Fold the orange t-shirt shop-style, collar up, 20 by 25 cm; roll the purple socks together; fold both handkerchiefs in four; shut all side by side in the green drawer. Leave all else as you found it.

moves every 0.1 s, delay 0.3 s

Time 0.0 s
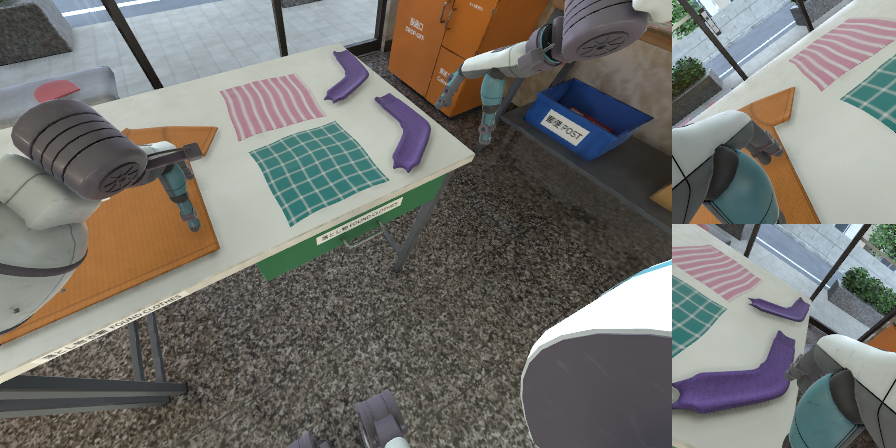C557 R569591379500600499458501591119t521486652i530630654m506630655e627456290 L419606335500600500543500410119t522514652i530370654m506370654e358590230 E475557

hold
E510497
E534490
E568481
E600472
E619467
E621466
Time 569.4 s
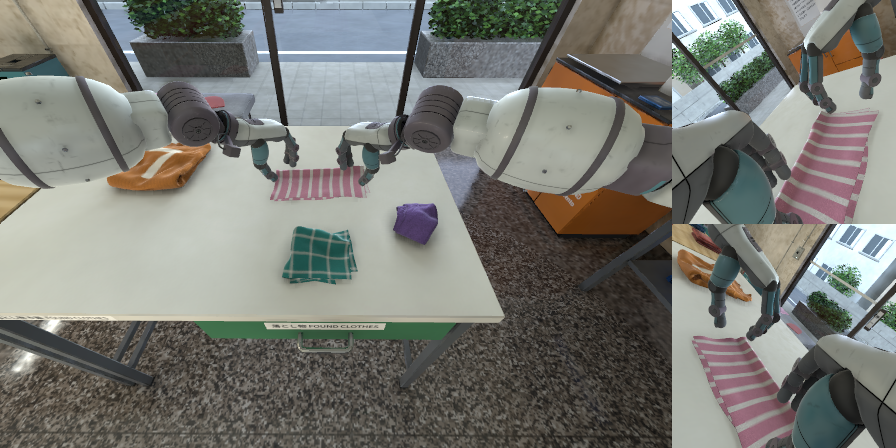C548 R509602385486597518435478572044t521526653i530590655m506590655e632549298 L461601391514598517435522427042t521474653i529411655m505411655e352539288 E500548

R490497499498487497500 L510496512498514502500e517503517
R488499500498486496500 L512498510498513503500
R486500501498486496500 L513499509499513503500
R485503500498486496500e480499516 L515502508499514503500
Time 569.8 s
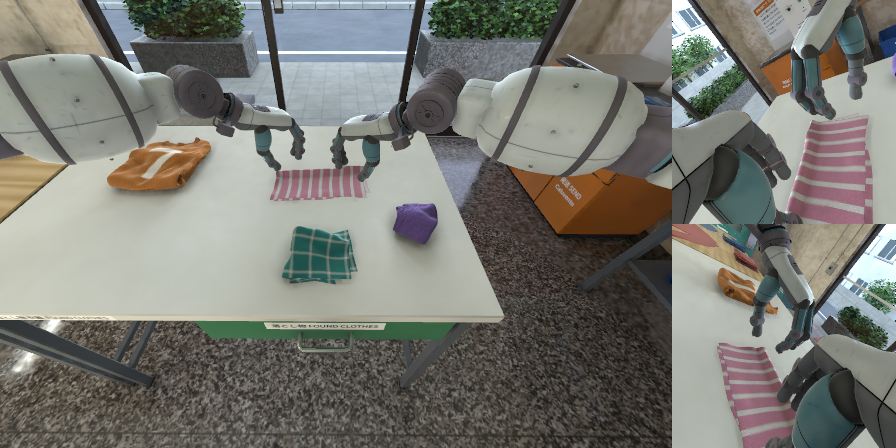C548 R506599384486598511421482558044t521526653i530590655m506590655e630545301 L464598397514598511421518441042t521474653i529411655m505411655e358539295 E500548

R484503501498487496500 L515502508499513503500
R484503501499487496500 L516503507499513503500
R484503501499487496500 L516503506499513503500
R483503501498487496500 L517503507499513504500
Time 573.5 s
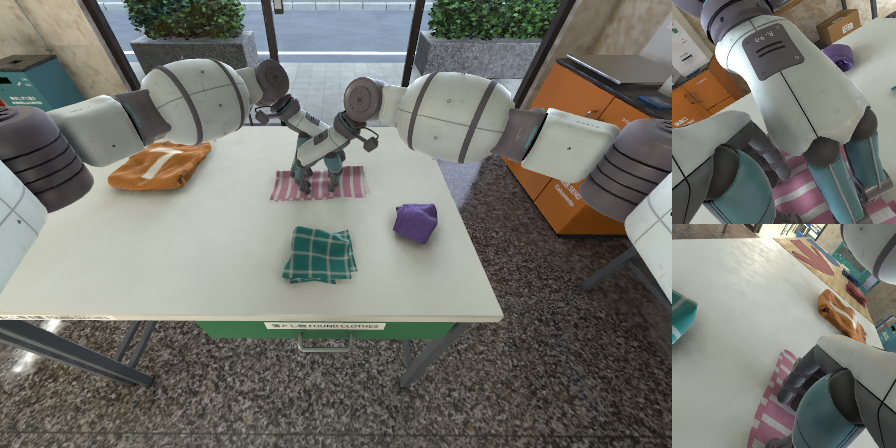C548 R486614385501600507400501498043t521526653i530589655m506590655e601553319 L485613404501600494400501499042t521474653i529411655m506411654e395549321 E500548

Rt500506500i500496500m500495500 Lt500494500i500505500m500504500
Rm500495500
Rt500505500i500496500m500495500 Lt500495500i500505500m500504500
Rt500504500i500496500m500495500 L500503501t500495500i500505500m500504500
Rt500504500i500496500m500495500 Lt500495500i501505500m500504501
Rt500504500i500496500m500495500 Lt500495500i501505500m500504501
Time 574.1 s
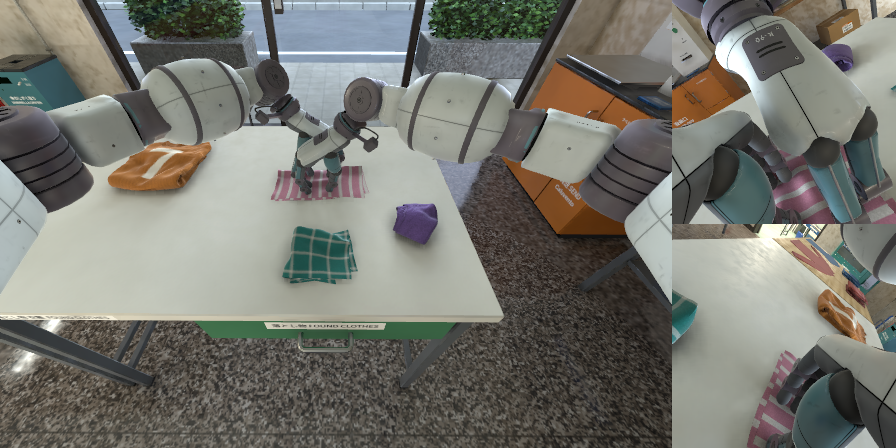C548 R486614385501600507400501498035t521531653i530586654m506585655e601553319 L485613404501600494400501499033t521469653i529416655m506415654e395549321 E500548

Rt500504500i500496500m500495500 L500503500t500495500i500505500m500504500
Rt500505500i500496500m500495500 Lt500495500i500505500m500505500
Rt500505500i500496500m500495500 Lt500494500i500505500m500505500
Rt500505500i500495500m500494500 Lt500494500i500506500m500505500
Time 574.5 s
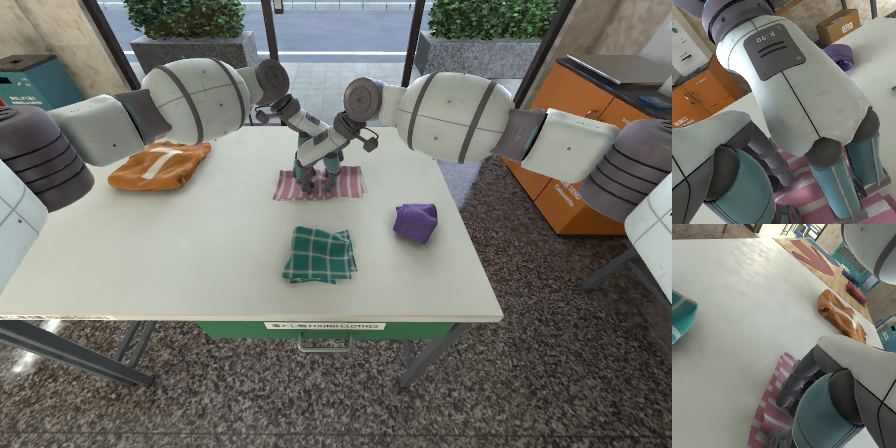C548 R486614385501600507400501498025t522535653i530582654m506579655e601553319 L485613404501600494400501499023t522464654i530422655m506419655e395549321 E500548

Rt500505500i500495500m500494500 Lt500493499i500506500m500505500
Rt500506500i500494500m500494500 Lt500493499i500506500m500505500
Rt501506500i500499500m500494500 Lt499493499i500506500m500505500
Rt500506500m500494500 Li500507500m500505500
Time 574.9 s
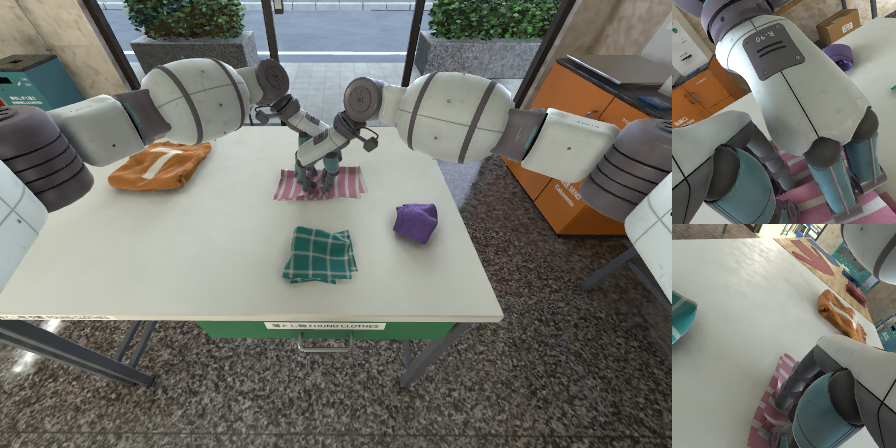C548 R486614385501600507400501498017t521539654i530580655m506573655e601553319 L485613404501600494400501499012t522460654i530428655m506425654e395549321 E500548

Rt500506500m500494500 Lt499495500i500507499m500505500
Rt500506500m500494500 Lt499494500m500505500
Rt500507499m500495499 Lm500505500
Rt500509499 Lt499498499m500506500
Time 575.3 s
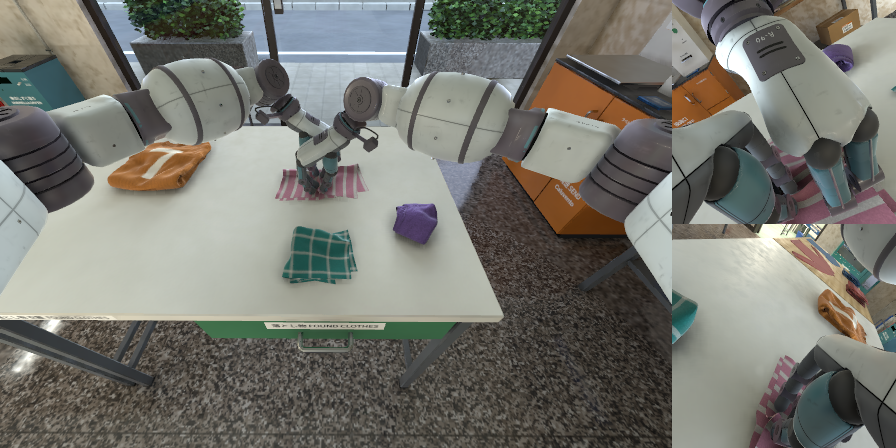C548 R486614385501600507400501498005t521546654i529577655m506566655e601553319 L485613404501600494400501499002t522455654i530435656m506430655e395549321 E500548

Rt502515495i500492498m501493497 Lm500506500
Rt503527489i500484495m501489494 Lt500489497i499507498m500502499
Rt505536484i500477492m502485492 Lt501475492i499514494m501504496
Rt504533485i500482493 Lt503464486i498522490m501507495
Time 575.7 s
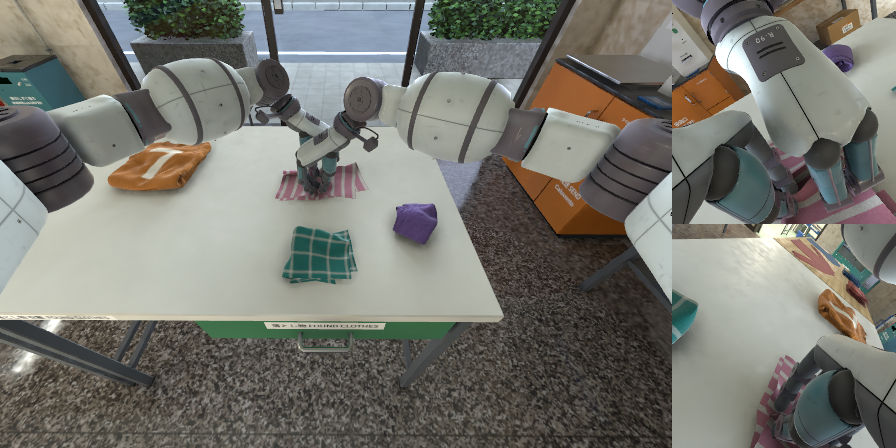C548 R486614385501600507400501498002t521549655i530577655m505564656e601553319 L485613404501600494400501499000t522454655i530435655m505435655e395549321 E500548

Ri499484493 Lt503462484i498525489m501509495
hold
hold
hold
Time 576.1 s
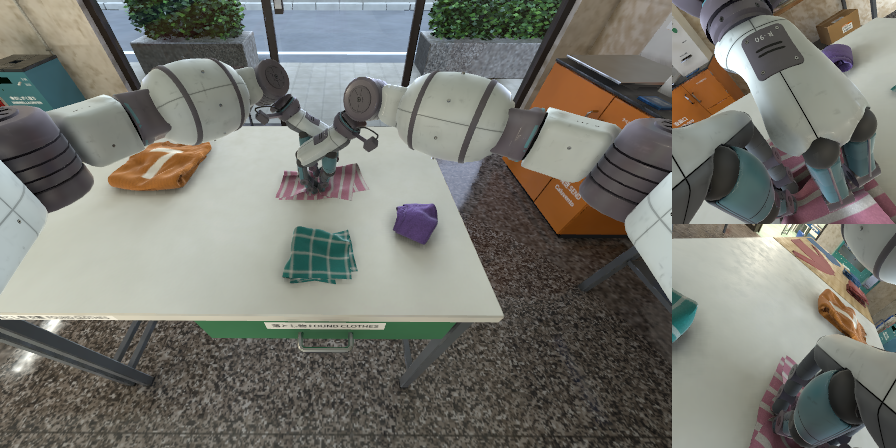C548 R486614385501600508400501498000t522553653i531570653m507565657e601553319 L485613404501600494400501499000t522451654i531435656m506438653e395549321 E500548

Lt504463483
hold
hold
hold
hold
hold
hold
hold
hold
R500503500
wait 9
R500502499
R500501499
hold
hold
hold
hold
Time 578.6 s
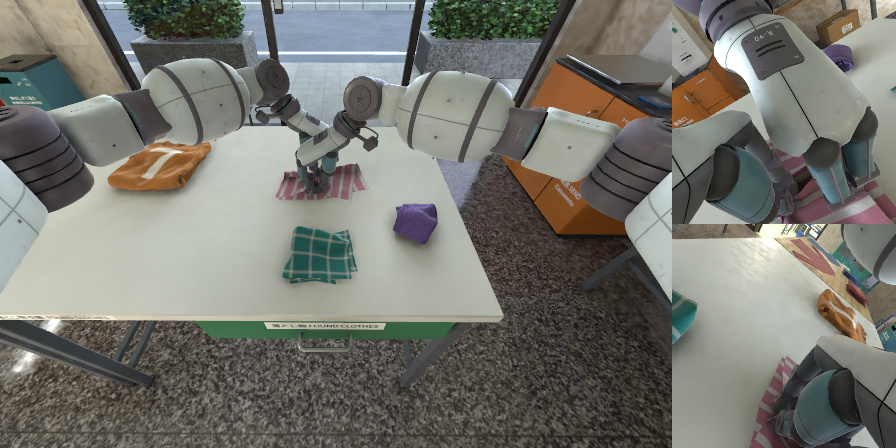C548 R486614385501600507400501498000t522553653i529570653m507566657e601553319 L485613404501600493400501499000t522452654i530436655m506439653e395549321 E500548

Rt502522490i500490496m499491494
Rt500498497i500505500m499508497
Rt500478500i500517501m499522497
Rt500473501i500520502m501520499
Rt500474501i500516501m500517500
Rt500488500
Ri501504500
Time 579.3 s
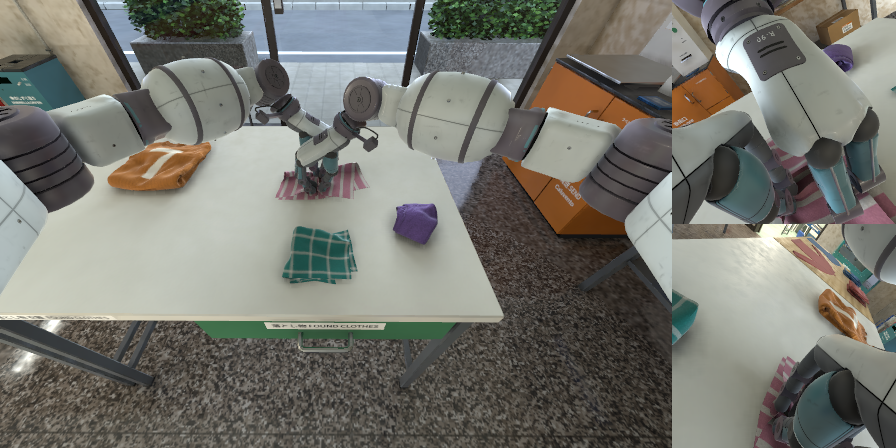C548 R486614385501600507400501498016t522543652i529580654m506579654e601553319 L485613404501600493400501499000t521452654i530436655m506439653e395549321 E500548

Ri501501500
Rt500501500i500499500
hold
hold
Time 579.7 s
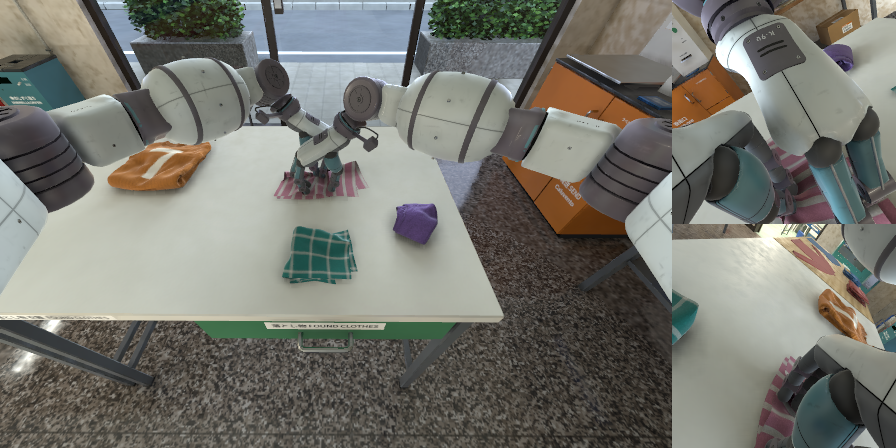C548 R486614385501600507400501498045t521525653i530591654m506590654e601553319 L485613404501600494400501499000t521452654i530436655m506439653e395549321 E500548

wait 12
R501500501 L500501501499500500500
R501498501 L500499501498500500500
R500497501 L500497501497500500500
R500497500 L499494501496500500500
R500496499 L499493501495500501500
R501496499 L500493501495500501500
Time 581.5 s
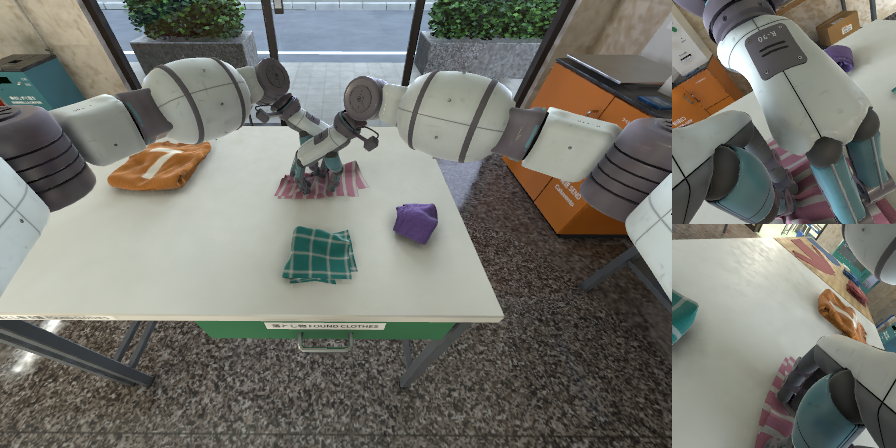C548 R486614385501600507400501498044t522526653i530590654m506590654e601552319 L485613404501600492400501499000t521451654i530436655m506439653e396549321 E500548

R501496500500499500500 L501493501495500500500
R501496500 L500493501495500500500
R500495500 L500493501495500500500
R500496500e500494501 L500493501495500500500
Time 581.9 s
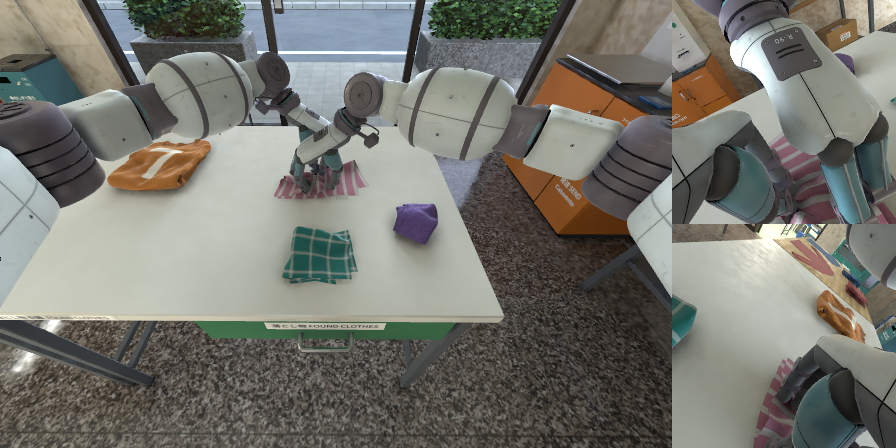C548 R486612385501600507400501498044t522526653i530590654m506590654e602552319 L485610404500599486400500499000t521451654i530436655m506439653e399549322 E500548

R500496500 L500493501495500500500
R500496500 L500493501495500501500t505463484
R500496500 L500494501495500500500
R501497500500499500500 L501494501496500500500
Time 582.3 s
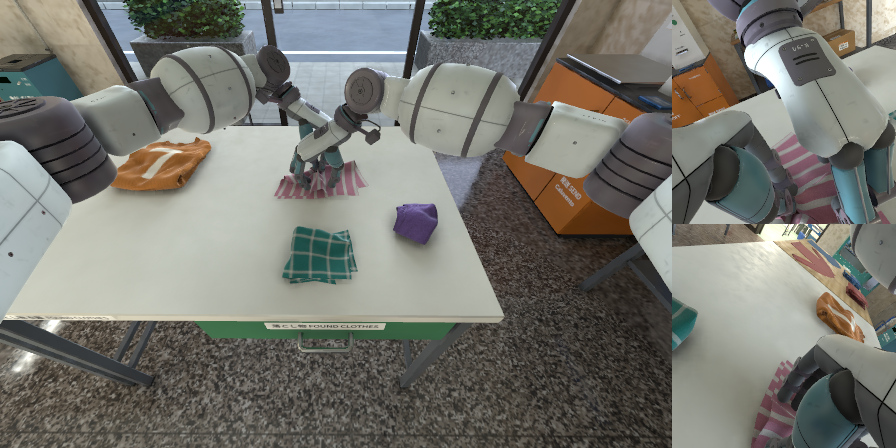C548 R486610385501600507400501497044t522526653i530590654m506590654e602550319 L485607404501598478400500499000t521451654i530436655m506439653e403548324 E500548

R501497500 L500496501497500500500m501508496
R500498500 L500496501498500500500
hold
hold
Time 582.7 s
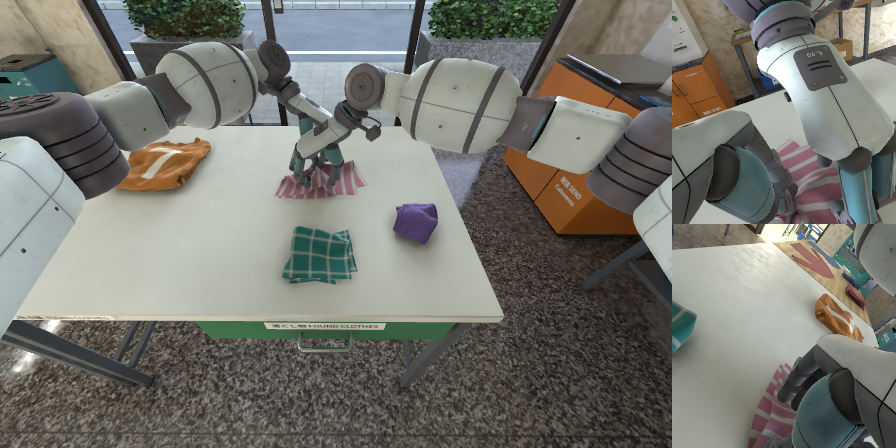C548 R486609385501600507400502497044t522526653i530590654m506590654e602549319 L485604404501596471400500499000t521451654i530436655m506439653e407547325 E500548

hold
R501501501499499500500
R502502503498497500500
R503503504498495500500 L500500501499500500500
R503503505498495500500
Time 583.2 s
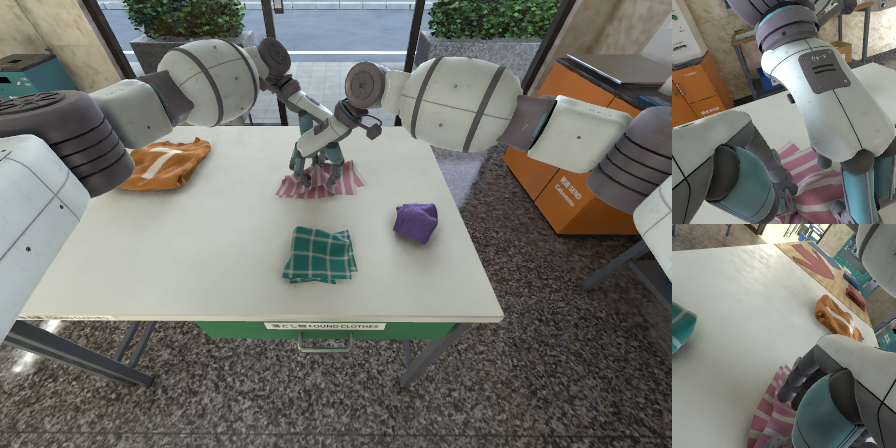C548 R486608385501600507400502497044t522526653i530590654m506590654e602549319 L485603404501595470400500499000t521451654i530436655m506438653e408547326 E500548

R502503504497495500500
R501504504498496500500
R501506502499497500500
R501507501 L500500500499499500500
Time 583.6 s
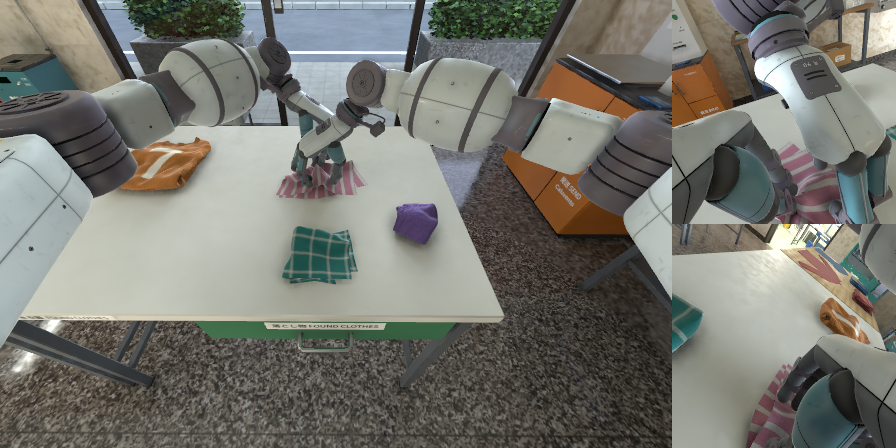C548 R488609386501600504400501491044t522526653i530590654m506590654e600551320 L485603404501595469400500499000t521451654i530436655m506438653e409547326 E500548

R501507500
R500507500
R500507500
R500506500
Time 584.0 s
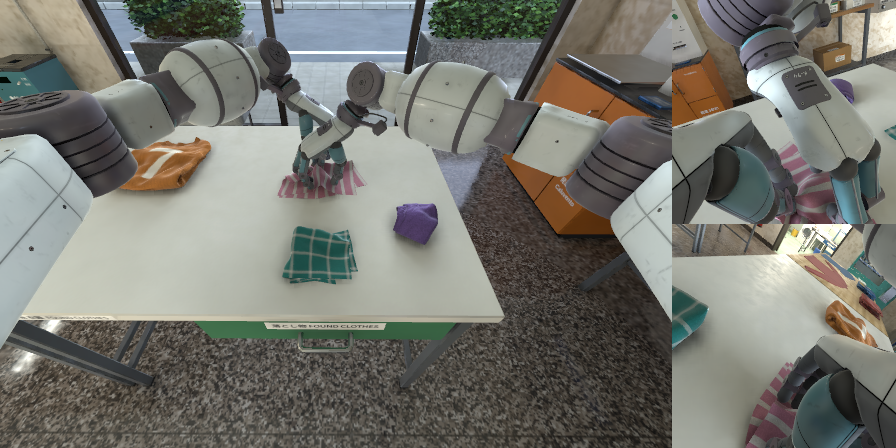C548 R488611387500600502401501486044t522526653i530590654m506590654e597553321 L485603404501595468400500498000t521451654i530436655m506439653e409547326 E500548

R500504500
R500503500 L500500501
Rm500500501
Ri500500501
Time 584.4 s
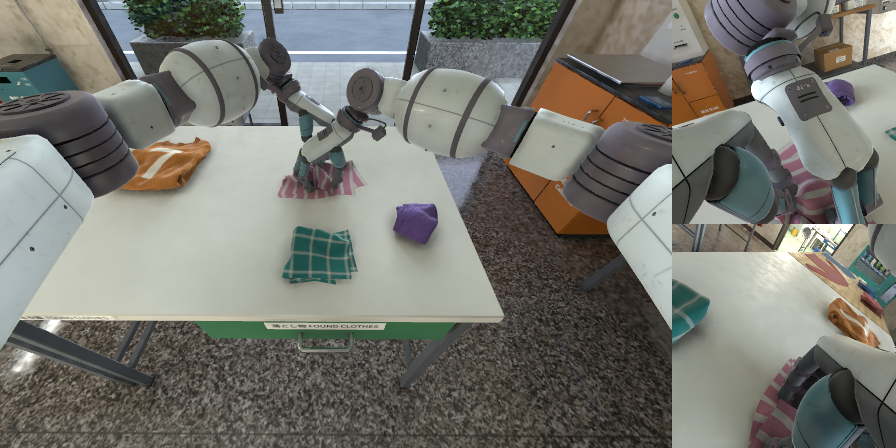C548 R488614387500600502401501486044t522526653i530590654m506590654e597555320 L485603404501595468400500498000t521451654i530436655m506439653e410547326 E500548

hold
hold
Ri501501500
Rt500502500i500497500m500497500
Rt500504501i500494500m500494500
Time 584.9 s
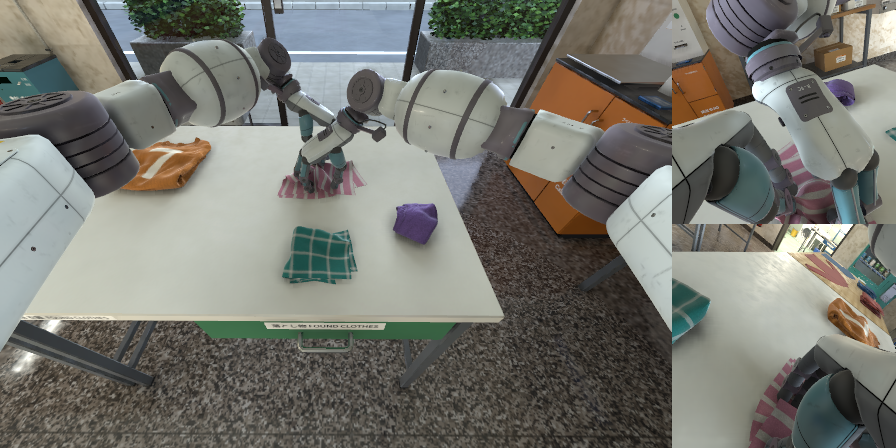C548 R488614387500600502401500486043t522526653i530589655m506590655e597555320 L485603404501595468400500498000t521451654i530436655m506438653e410547326 E500548

R500503500t500504500i500495500
Rt500504500i500494500m500494500
Rt500505500i500494500m500494500
Rm500494500
Rt500504500i500494500m500494500
Rt500505500i500494500m500494500
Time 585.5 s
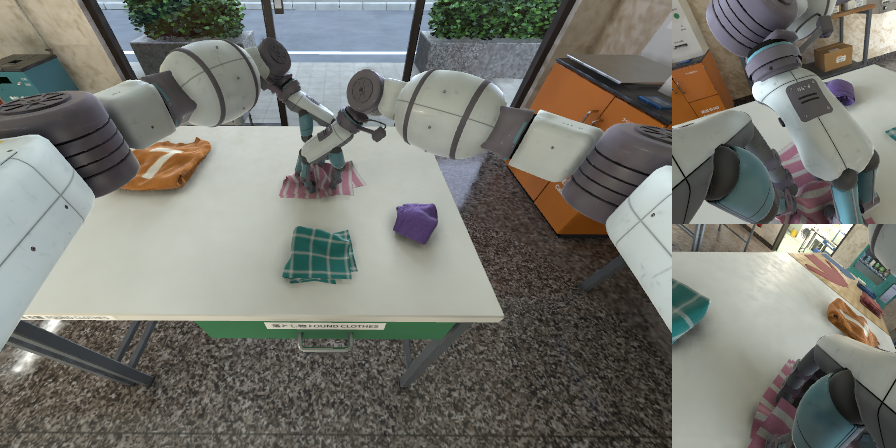C548 R488614387500600502401500486034t522530653i530584655m506583655e597555320 L485603404501595468400500498000t521451654i530436655m506438653e410547326 E500548

Ri500494500m500494500
Rt499505500i500494500m500494500
Rt499505500i500494500m500494500
Rt500505500i500494500m500494500
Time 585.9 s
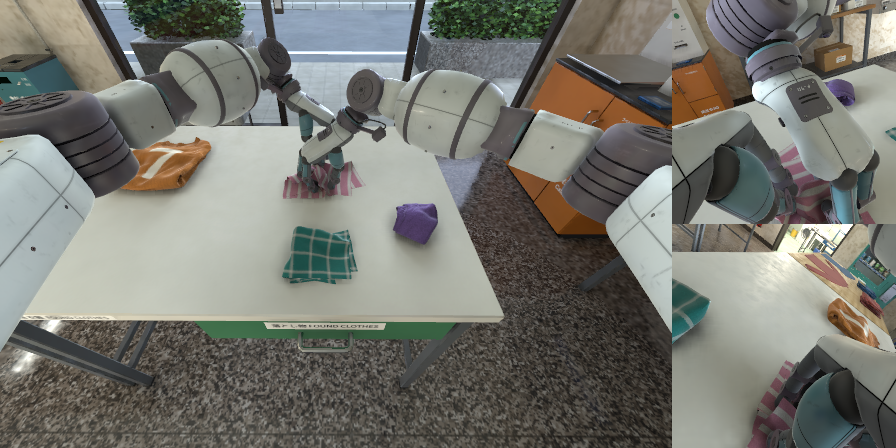C548 R488614387500600502401500486021t522535653i530577655m506576655e597555320 L485603404501595468400500498000t521451654i530436655m506438653e410547326 E500548

Rt500505500i500494500m500494500
Rt500506500i500494500m500494500
Rt500506500i500494500m500494500
Rt500507499i500493499m500495499
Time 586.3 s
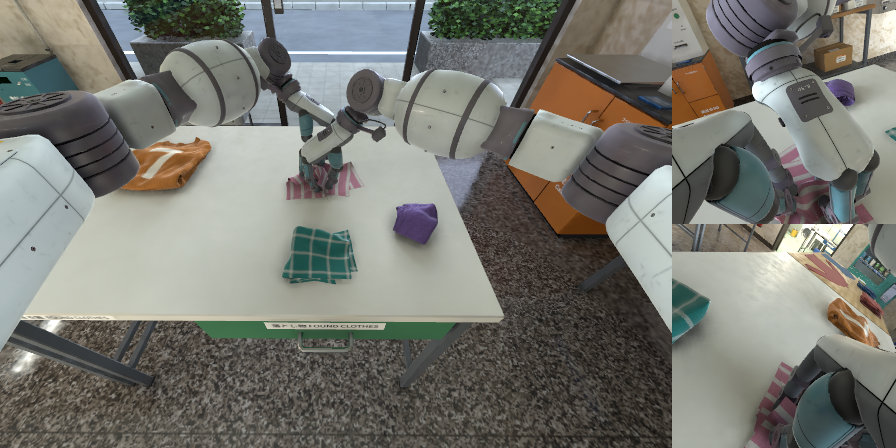C548 R488614387500600502401500486008t521540653i529570655m506569655e597555320 L485603404501595468400500498000t521451654i530436655m506438653e410547326 E500548

Rt500504499i500495499m500498499
Rt501515495i500490496m501494497
Rt503527490i499483493m501490495
Rt505538484i499477489m501486493
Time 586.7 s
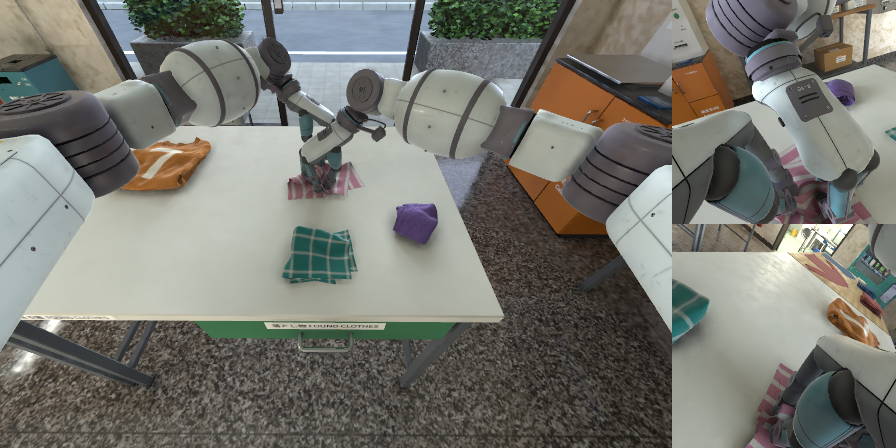C548 R488614387500600502401500486001t521543654i530565656m505563656e597555321 L485603404501595468400500498000t521451654i530436655m506438653e410547326 E500548

hold
Rt506537485m502489494
hold
hold
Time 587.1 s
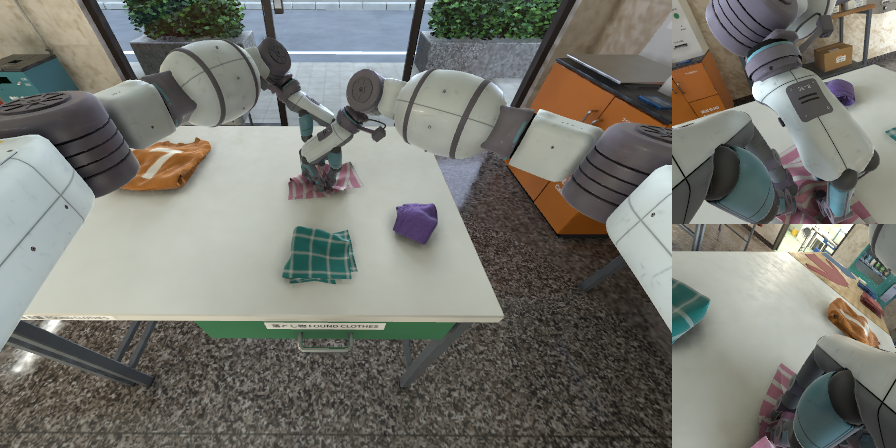C548 R488614387500600502401501486000t519543654i529561654m505561654e597555321 L485603404501595468400500498000t521451654i530436655m506438653e410547326 E500548

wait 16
R500501500
R500499500e500495501 L500500500
R500497500 L500499500
R500494499 L500498500501500500500
R500492499 L500498500
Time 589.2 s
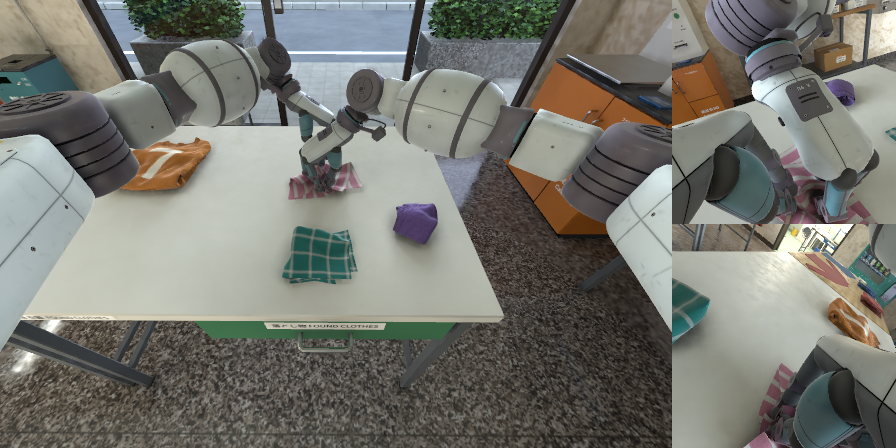C548 R488614387500600502401501486000t520545653i529563655m503560654e597555320 L485603404501595468400500498000t521451654i530436655m506438653e410547326 E500548

R500491499 L500498499501500500500e496495499
R500492499500501500500 L500499499501500500500
R500492498 L500499500502499500500
R500492499500501500500 L500499500
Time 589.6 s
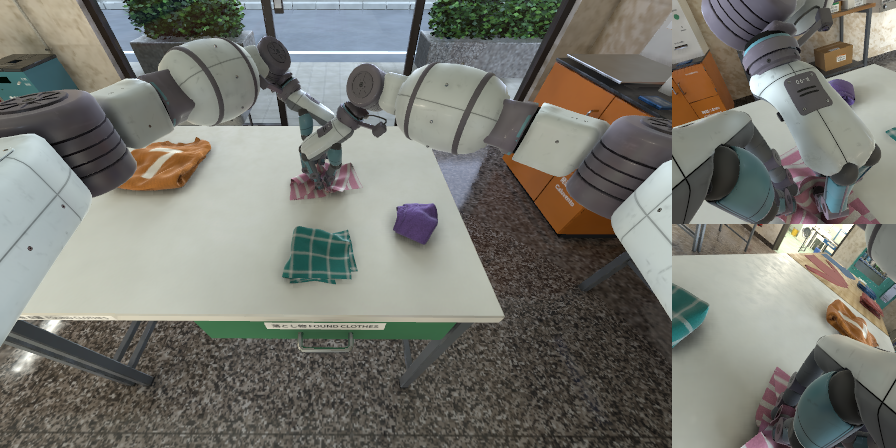C548 R488611387500600502401501486000t520546653i529563655m503560654e597553321 L485602404501595469400500498000t521451654i530436655m506438653e409547326 E500548

R500492499 L500498500501500500500
R500492498499501500500 L500499500501500500500
R500492498 L501499500
R499492498500501501500 L500498499501499500500
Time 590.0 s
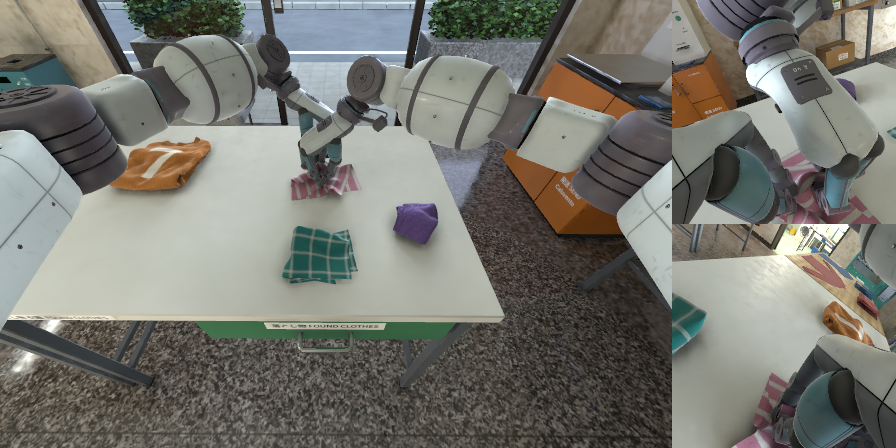C548 R488608386500600502401501487000t520546653i529563655m503560654e598551320 L485602404501596471400500498000t521451654i530436655m506438653e407545325 E500548

R499492498 L500498499502499500500
R500493499
R500493499 L501499500501500500500
R500495499500501500500e500493501
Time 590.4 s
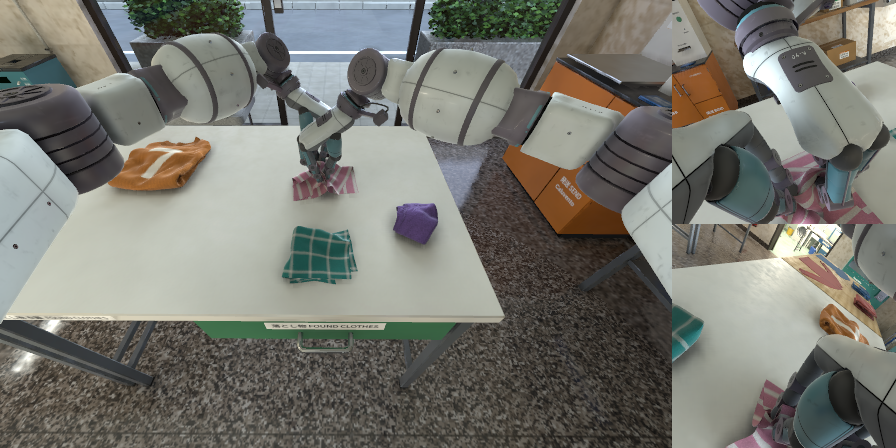C548 R488604385500600502401500489000t520546653i529563655m503560654e599550320 L485601404501596473400500497000t521451654i530436655m507438653e406545325 E500548

R500496499
L500500500
L500500500
hold
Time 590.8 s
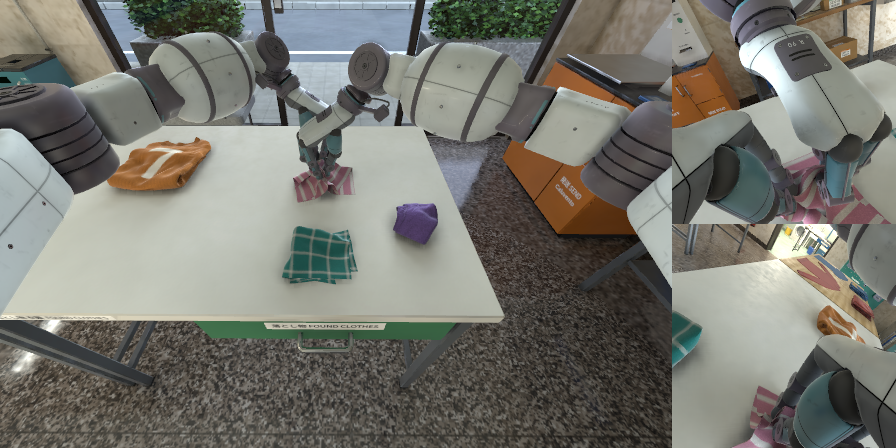C548 R488602385500600502401500490000t520546653i529563655m503560654e600548320 L486601404501596474400500497000t521451654i530436655m507438653e405545325 E500548

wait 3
R500495499 L500496500501500500500
R500491499500501500500 L500491499
R501487499 L501487499502500500500
R501485498499501500500 L501485499502500500500
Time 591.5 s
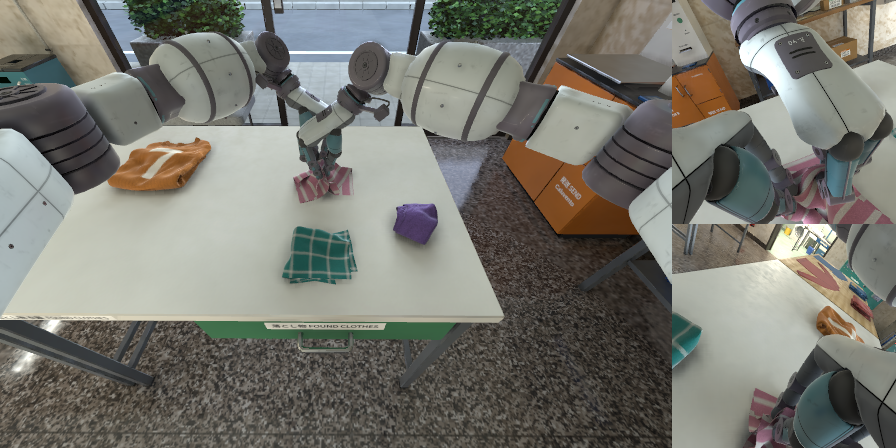C548 R488602385500600502401500490000t520546653i529563655m503560654e600548320 L486601404501596474400500497000t521451654i530436655m507438653e405545325 E500548

R501483498499502500500 L501483499502501500500
R501482499 L501482499502501500500
R501482499500501500500e502488500 L502482499502500500500e497487500
R501482499500502500500 L502482499502500500500
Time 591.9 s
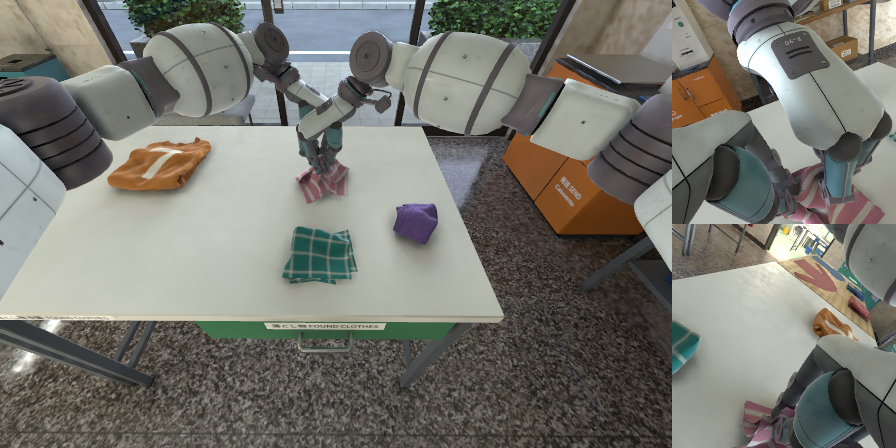C548 R488597385500600501400500491000t520546653i529563655m503560654e600546320 L486596404501597476400500497000t521451654i530436655m507438653e403542324 E500548

R502482498 L503482499502501500500
R503483497499502500500 L504483498502501500500
R506484497 L507484497502500500500
R508485496 L509485497502500500500
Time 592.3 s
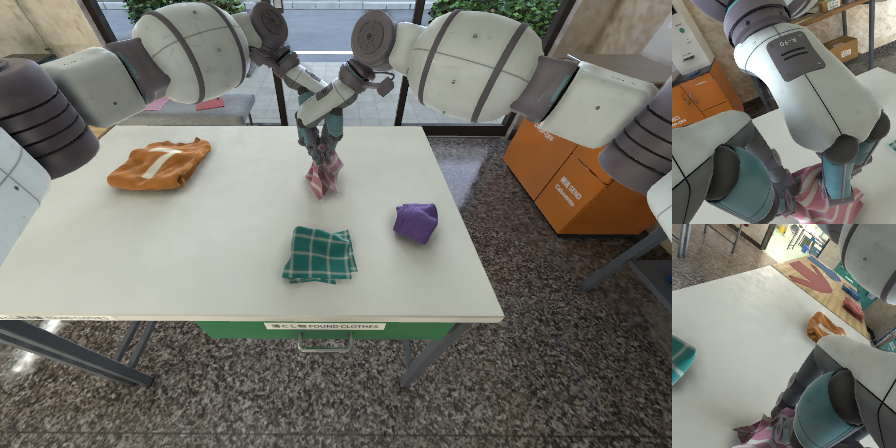C548 R488589384500600501400500493000t520546653i529563655m503560654e601541320 L487588403501598479400500498000t521451654i530436655m507438653e402538324 E500548

R510486495500501500500 L512487496
R512488494500502500500 L513488495501501500500
R513489494500502500500e513491493 L513489495501501500500e504491502
R513489494 L514489495502501500500
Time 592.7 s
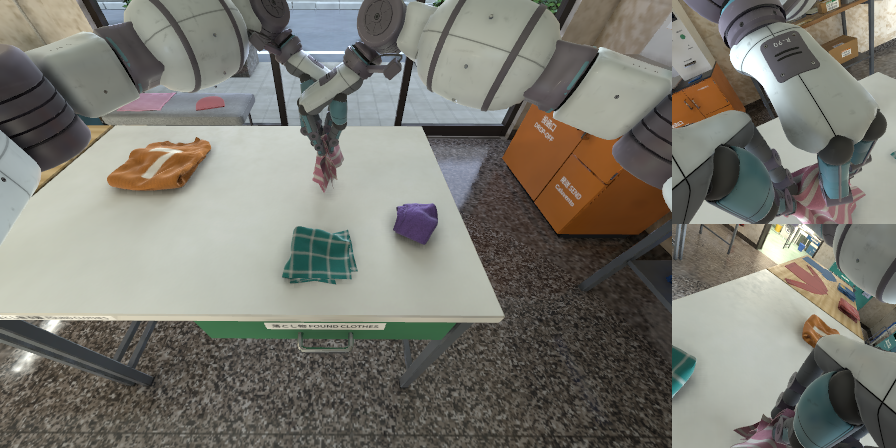C548 R491582383500600500400500495000t520546653i529563655m503560654e604538319 L489581402501598482400500499000t521451654i530436655m507438653e402535324 E500548

R514490494500501500500 L515491495
R515494494 L515494495501500500500
R516497495499501500500 L517497495
R517499495 L518499495501500500500
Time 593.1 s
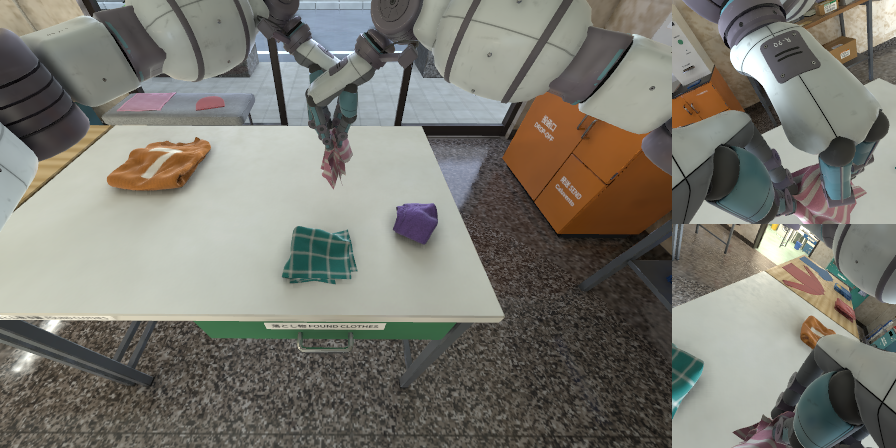C548 R496577380500600500400500497000t520546653i529563655m503560654e609535316 L495575400500599484400500500000t521451654i530436655m507438653e403531324 E500548

R517499494500501500500 L518500496e506496501
R517499494 L517500496501500500500
R515499495e514497490 L515499495
R513500495 L514501496
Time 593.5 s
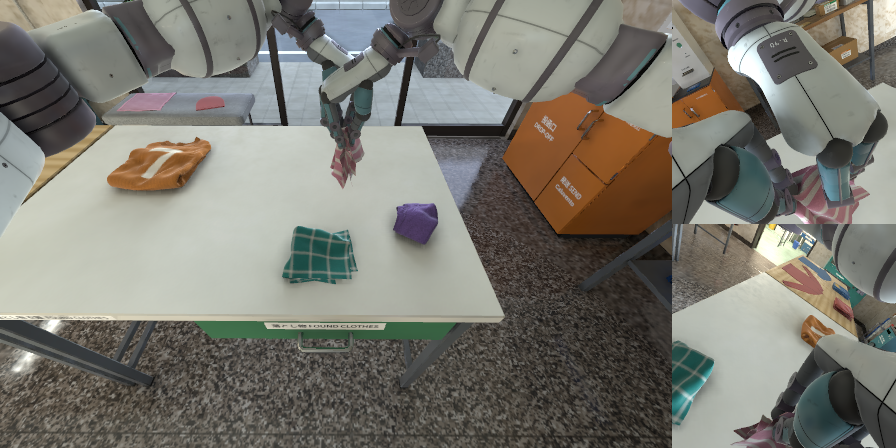C548 R503575378500600500400500499000t519546653i529563655m503560654e615535312 L502574398500599485400500500000t521451654i530436655m507438653e406530325 E500548

R511500496500501499500 L511501498
R508501497 L508501498
R505500499 L504500499501500500500
hold
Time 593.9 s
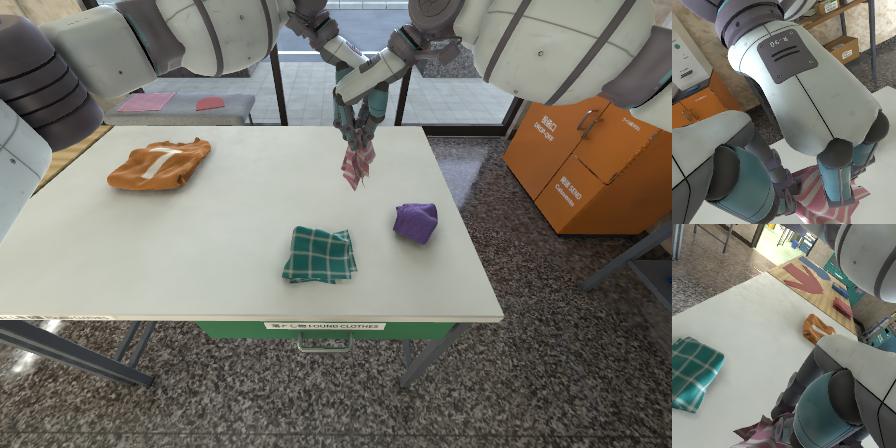C548 R509575376499600500400499499000t519546653i529563655m503560654e620535309 L509574396500599486400500500000t521451654i530436655m507438653e409529326 E500548

hold
hold
hold
hold
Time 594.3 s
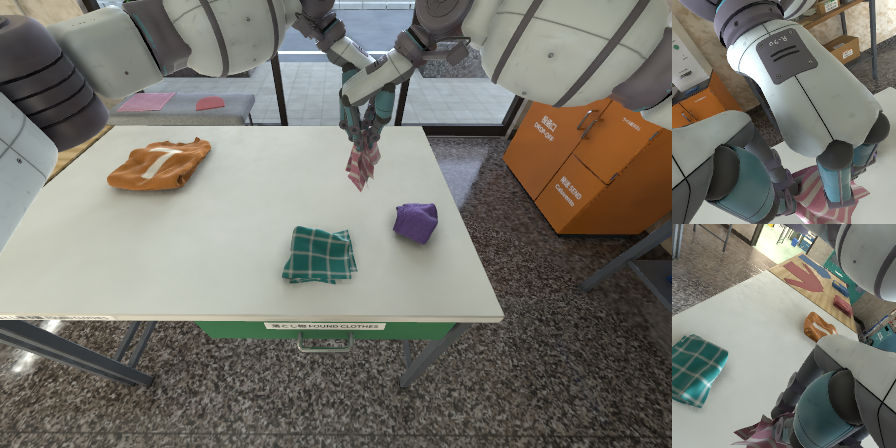C548 R512575375500600500400500500000t519546653i529563655m503560654e622535307 L512574395500599486400500500000t521451654i530436655m507438653e410529326 E500548

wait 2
L500501501502500500500
R500500499 L500501501504500500500
R500500498 L500501501505500500500
R500499498 L500501501505500500500
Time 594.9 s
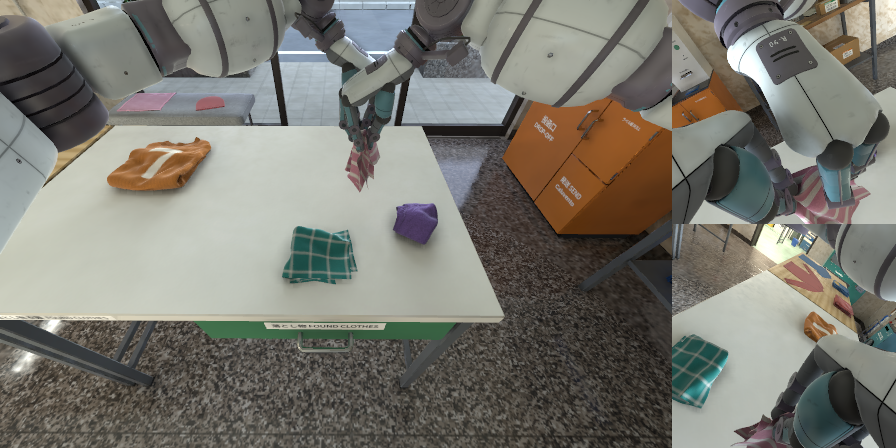C548 R512575375500600500400500500000t519546653i529563655m503560654e622535307 L511574395500599486400500500000t521451654i530436655m507438653e409529326 E500548

R500499498 L500502501505500500500
L499502502505500500500
hold
hold
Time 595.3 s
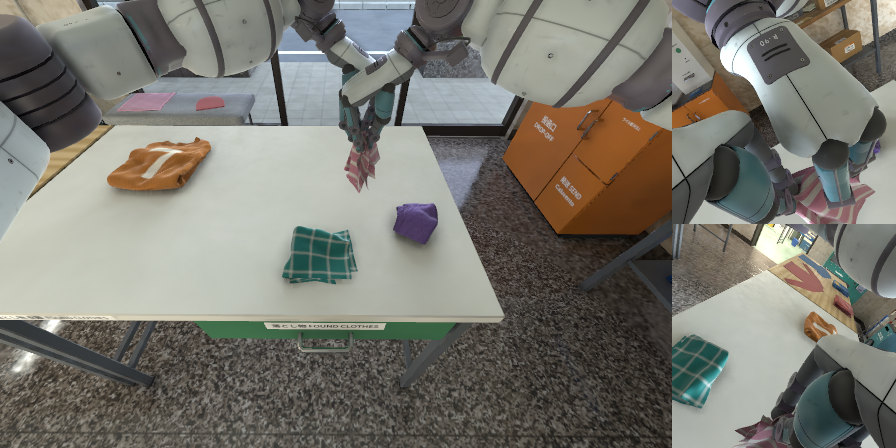C548 R512576375500600500400500500000t519546653i529563655m503561655e622535307 L512574396500600492400500500000t521451654i530436655m507438653e407529326 E500548

L500501502
R500499498 L500501502501500500500
hold
hold
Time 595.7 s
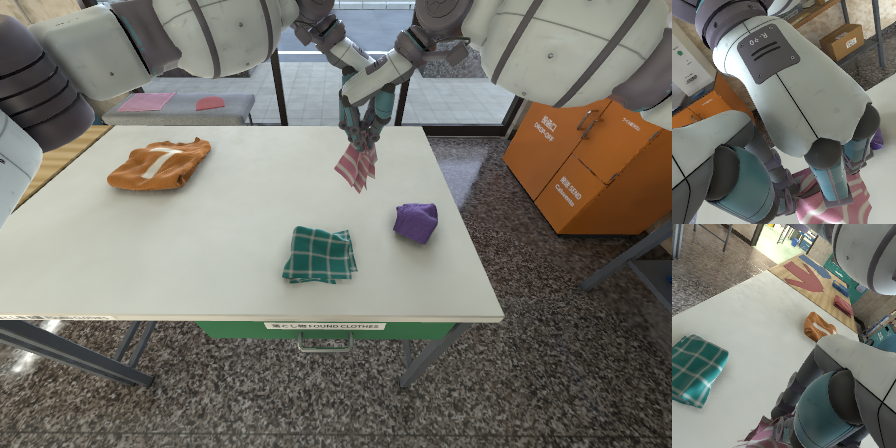C548 R512576375500600500400500500000t519547653i529563655m503562655e622535307 L512574396500600496400500500000t521451654i531436655m507438653e406529325 E500548

hold
hold
hold
hold
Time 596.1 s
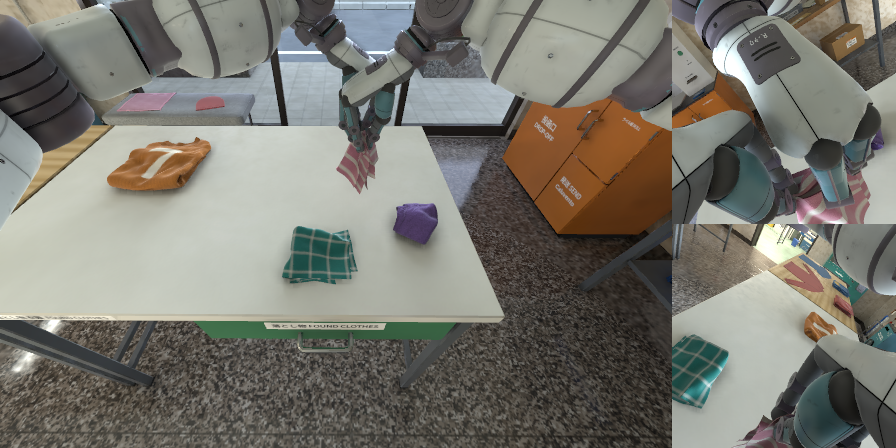C548 R512576375500600500400500500000t519547653i529563655m503562655e622535307 L512574396500600496400500500000t521451654i531436655m507438653e406529325 E500548

hold
hold
L499501502498500500500
R500499499 L499500501495500500500
L500500501494500500500
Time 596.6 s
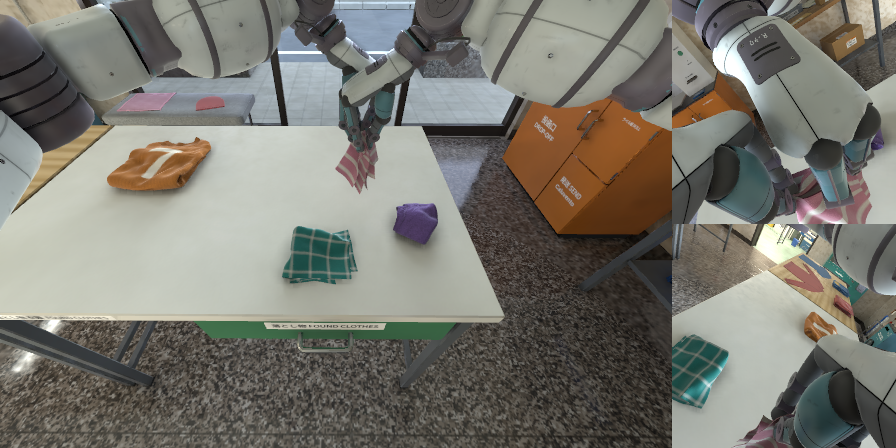C548 R512576375500600500400500500000t519547653i529563655m503562655e622535307 L512574396500600496400500500000t521451654i531436655m507438653e406529325 E500548

R500500500 L500500501494500500500e509499503
R500500500 L500500500496500500500
hold
hold
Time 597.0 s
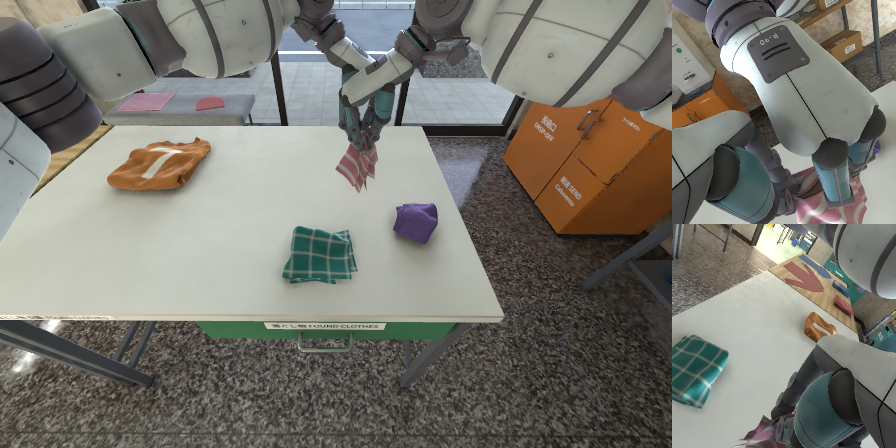C548 R511575375500600500400500500000t519547653i529563655m503561655e622535307 L512574396500599490400500500000t521451654i531436655m507438653e408530326 E500548

hold
hold
hold
hold
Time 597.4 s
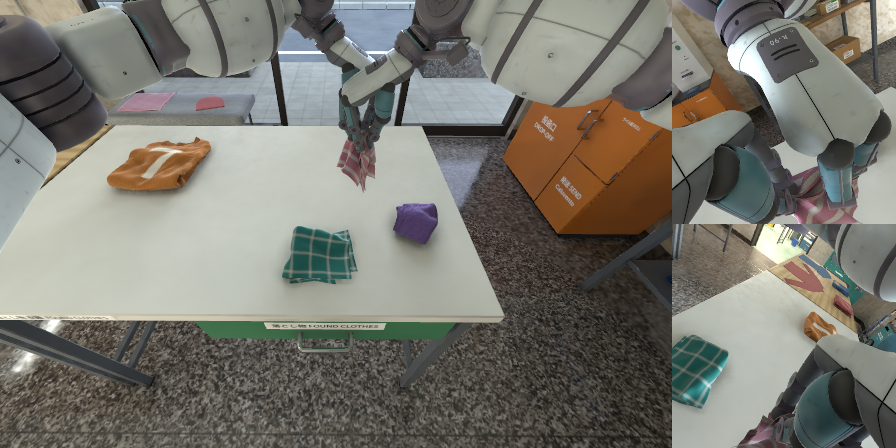C548 R511575375500600500400500500000t519547653i529563655m503561655e622535307 L512574395500599486400500500000t521451654i530436655m507438653e409529326 E500548

hold
hold
hold
hold
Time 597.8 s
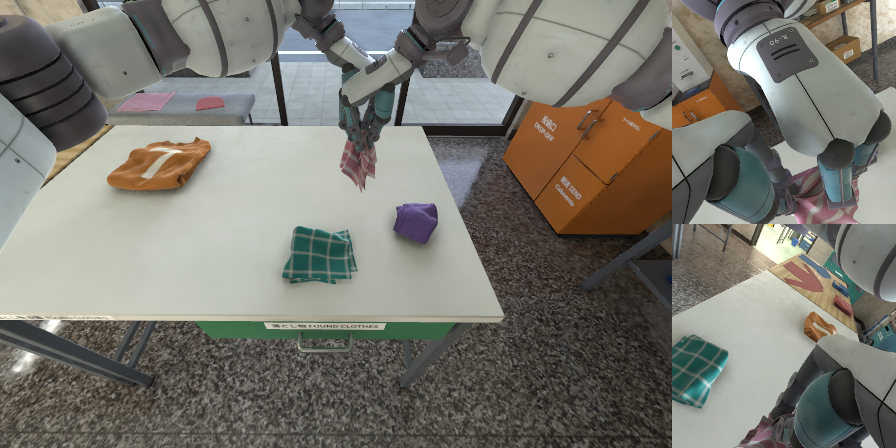C548 R511575375500600500400500500000t519547653i529563655m503561655e622535307 L512574395500599486400500500000t521451654i530436655m507438653e409529326 E500548

hold
hold
hold
hold
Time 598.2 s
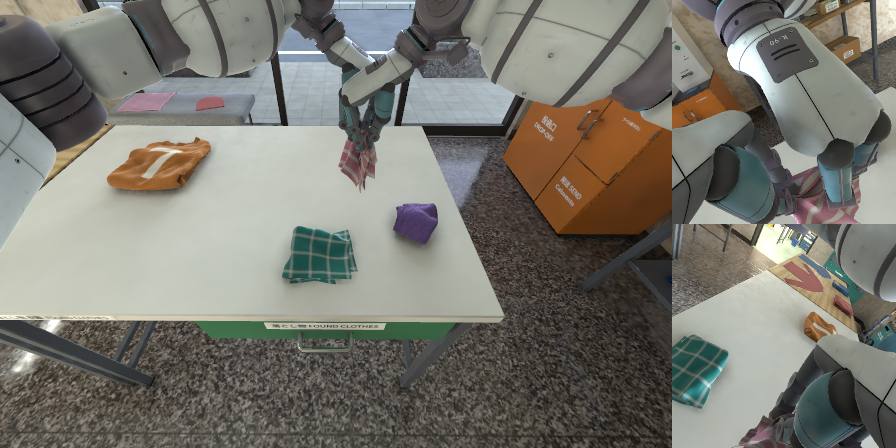C548 R511575375500600500400500500000t519547653i529563655m503561655e622535307 L512574395500599486400500500000t521451654i530436655m507438653e409529326 E500548

hold
hold
hold
hold
